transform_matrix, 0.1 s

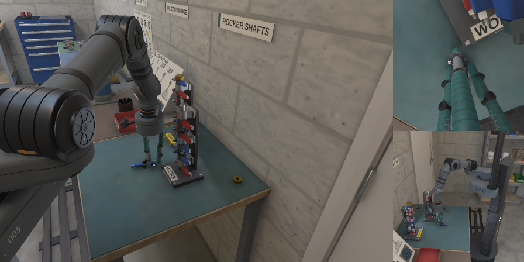R 255 490 25, 0 0 -100, 70 -72 0, 36. Base. Camera 428 -250 608, -1 86 -51, 100 3 3
matrix: 0.715 0.699 -0.004 0.255 0.699 -0.715 -0.003 0.490 -0.005 0.000 -1.000 0.025; gripper: 0.036
base: 0.000 0.000 0.000

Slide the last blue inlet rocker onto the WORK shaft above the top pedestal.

matrix: 0.715 0.699 -0.003 0.255 0.699 -0.715 0.000 0.490 -0.003 -0.002 -1.000 0.017
